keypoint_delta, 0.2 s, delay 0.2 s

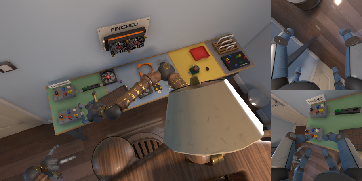R -251 1005 283, -66 72 22, 68 70 -24, 59, tips 0 -39 179, 40 0 179, 0 40 179, -40 0 179. L -478 1315 -17, 12 97 21, 28 17 -94, 195, tips 0 110 179, 110 0 179, 0 -110 179, -110 0 179. Base. Camera 2048, 6 92 39, 100 -7 0

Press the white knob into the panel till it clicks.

done
